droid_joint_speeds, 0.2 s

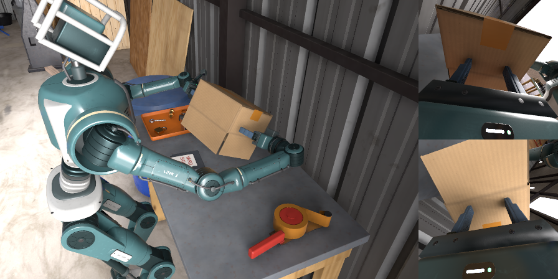R joints 54 16 -16 46 108 -104 -52, 555 -112 979, -23 97 -10, -84 -15 52, 70. L joints 33 45 -25 86 131 -70 -46, 505 176 985, 13 -99 -10, -85 -16 51, 70. Torso joints 366. Base. Camera 41 -947 1609, 32 76 -56, 92 -39 -1

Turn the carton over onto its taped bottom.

[-0.04, 0.01, 0.04, 0.07, 0.11, 0.02, 0.78, 0.37, 0.05, 0.03, -0.07, -0.01, 0.16, 0.03, 0.69, 0.36, 0.000, 0.000, 0.000, 0.00]
